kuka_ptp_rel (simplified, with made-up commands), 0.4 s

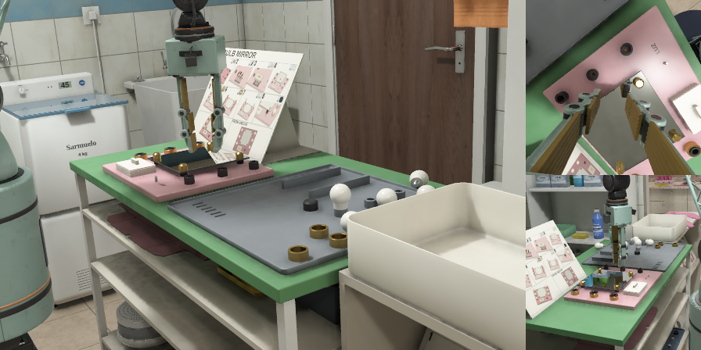R joints 25 20 133 4 27 -74, 501 -209 96, 1 3 -100, -72 70 1, 47. Torso joints 51. Base. Camera -170 -1557 430, 50 82 -27, 84 -54 -7

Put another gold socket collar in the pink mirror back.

PTP_REL {A1 9.51, A2 2.63, A3 -5.26, A4 0.30, A5 2.61, A6 8.95}
